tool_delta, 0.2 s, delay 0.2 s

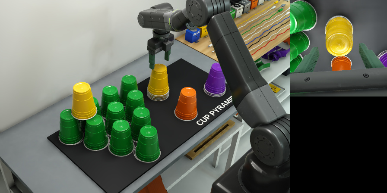R 82 956 1348, 0 100 0, 71 0 70, 80. Base. Camera 1143, 1 65 76, 100 -2 0

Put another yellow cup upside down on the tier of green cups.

R500501535500500500497
